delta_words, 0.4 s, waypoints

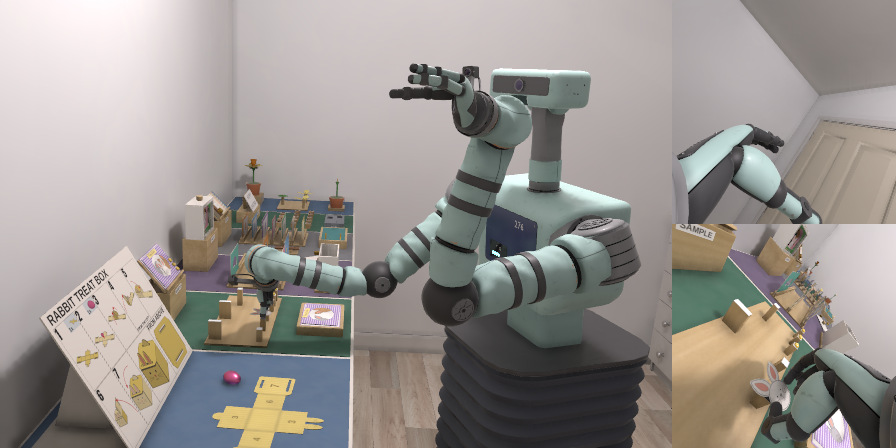R -159 663 1549, 0 100 0, 8 0 100, 16, tips 14 18 91, 14 58 92, 5 36 57. L 94 33 855, -99 -9 -13, -16 33 93, 81, tips 13 10 103, 18 -89 104, 3 -89 105. Base. Camera 709, 1 26 97, 100 -4 0

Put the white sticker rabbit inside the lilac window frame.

R right 123 down 5 away 52 ccw 4 close 2t500500499i500498499m500500500 L right 0 B500500500
